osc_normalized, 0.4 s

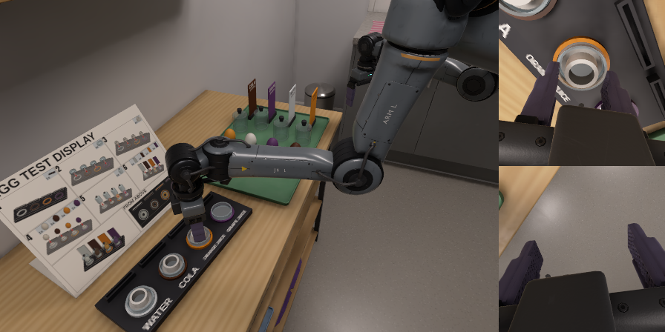R 523 -148 92, 0 0 -100, 0 -100 0, 94. L 241 618 62, 0 0 -100, 98 -19 0, 48. Base. Camera -299 709 680, 71 -32 -63, -44 -89 -4

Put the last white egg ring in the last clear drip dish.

[0.000, 0.000, 0.000, 0.000, 0.000, 0.000, -1.00, 0.129, -0.330, 0.125, 0.002, 0.001, -0.042, -0.14, 0.000, 0.000, 0.000]
